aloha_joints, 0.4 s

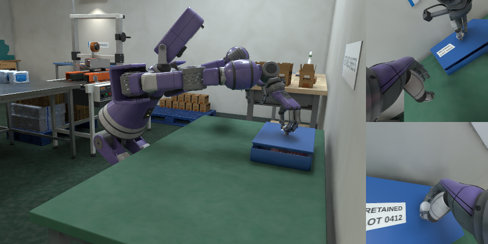R joints 136 2 -92 34 65 -77 60, 763 -76 102, -1 0 -100, 90 -43 -1, 25, tips 16 26 124, 22 66 126, 4 66 126, -12 60 122. L joints 148 42 -91 110 73 -88 76, 566 120 152, 0 0 -100, -99 -14 0, 40, tips 15 -19 124, 21 -75 125, 4 -74 125, -12 -75 122. Torso joints 246. Base. Camera 1013 -1239 386, -51 83 -24, 85 53 3
[2.586, 0.725, -1.589, 1.921, 1.278, -1.533, 1.329, 0.42, 0.015, -0.019, 0.124, 0.021, -0.075, 0.125, 0.004, -0.074, 0.125, -0.012, -0.075, 0.122, 2.379, 0.031, -1.611, 0.594, 1.140, -1.346, 1.044, 0.26, 0.016, 0.026, 0.124, 0.022, 0.066, 0.126, 0.004, 0.066, 0.126, -0.012, 0.060, 0.122, 0.246, 0.000, 0.000, 0.000]

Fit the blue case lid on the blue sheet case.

[2.586, 0.725, -1.589, 1.922, 1.278, -1.533, 1.329, 0.42, 0.015, -0.019, 0.124, 0.021, -0.075, 0.125, 0.004, -0.075, 0.125, -0.012, -0.075, 0.122, 2.370, 0.041, -1.623, 0.624, 1.119, -1.342, 1.090, 0.11, 0.019, 0.051, 0.116, 0.021, 0.052, 0.121, 0.005, 0.058, 0.123, -0.012, 0.060, 0.122, 0.246, 0.000, 0.000, 0.000]
